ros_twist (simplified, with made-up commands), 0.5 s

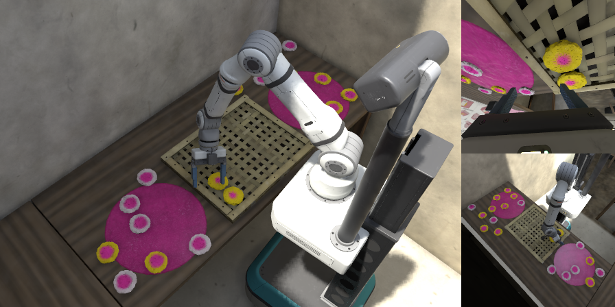R 406 218 87, -36 47 -81, -57 -79 -21, 90. Base. Camera -155 822 1360, 36 -47 -80, -79 -62 1

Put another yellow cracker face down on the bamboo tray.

twist: {linear: {x: -0.012, y: 0.112, z: 0.016}, angular: {x: -0.11, y: -0.56, z: 0.40}}
gripper: {position: 0.090}
cmd_vel: {linear: {x: 0.000, y: 0.000}, angular: {z: 0.000}}
